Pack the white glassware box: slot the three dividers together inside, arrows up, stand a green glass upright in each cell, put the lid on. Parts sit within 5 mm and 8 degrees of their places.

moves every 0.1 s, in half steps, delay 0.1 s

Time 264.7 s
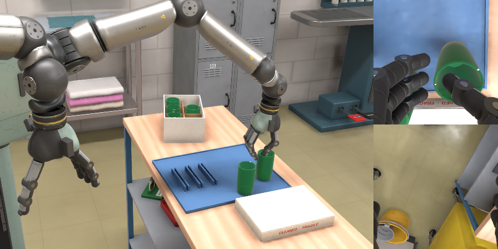C527 R441636435500600501565499576126t500425645i523574647m500574647r477574647e381545393 L565685569490599498598510516015t500517645i523485647m500484647r477485646e501571565

L496496499
Lt500498500i500502500m500502500r500502500
Lt500495500i500505500m500505500r500505500
Lm500505500
Lt500495500i500505500m500505500r500505500
Lt500495500i500505500m500506500r500505500
Lt500495500i500505500m500505500r500505500
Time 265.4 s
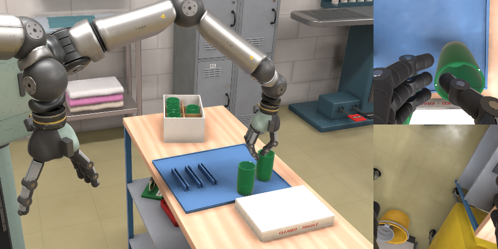C527 R441636435500600501565499576126t500425645i523574647m500574647r477574647e381545393 L565685568490599498598510516006t500513645i523489647m500489647r477489647e501571565

Lt500495500i500505500m500506500r500505500
Lt500495498i500502499m500503499r500502499
Lt500486493i500506497m500508496r500506497
Lt500478486i500510494m500513492r500510494
Lt500477485i500510494m500515491r500510494
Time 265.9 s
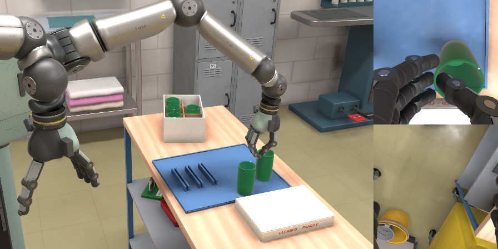C527 R441636435500600501565499576126t500425645i523574647m500574647r477574647e381545393 L565685568490599498598510516000t500508645i523495646m500492647r477495646e501571565

L498484499t500478486i500509496m500519491r500508496
L496466501t500479488r500506498
L495444504
L491426511m500520491
L481412528
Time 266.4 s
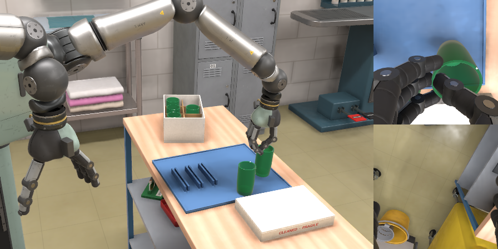C527 R441636435500600501565499576126t500425645i523574647m500574647r477574647e380545393 L565679569490599498598510516000t500505643i523499644m500491647r477500644e499567566

L472412547
L462424565
L453442577
L450458589501498502500
L447472594
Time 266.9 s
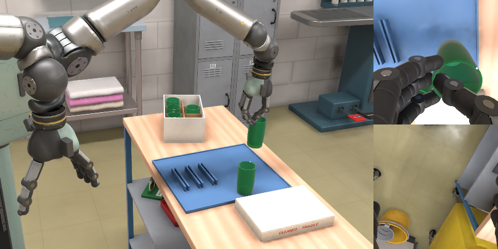C527 R441636435500600501565499576126t500425645i523574647m500574647r477574647e381545393 L557659583491600497598510516000t500506643i523499644m500491647r477500644e489553573

L447484594
L447492592500498500500
L445494594
L443496595
L444498597
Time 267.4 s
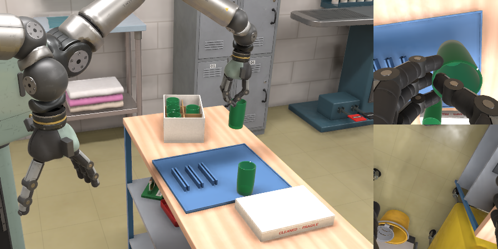C527 R441636435500600501565499576126t500425645i523574647m500574647r477574647e381545393 L543656609490599497598510518000t500506643i523499644m500491647r477500644e479549584

L447500594502498499500
L447498594
L445496594
L445496594
L446498596
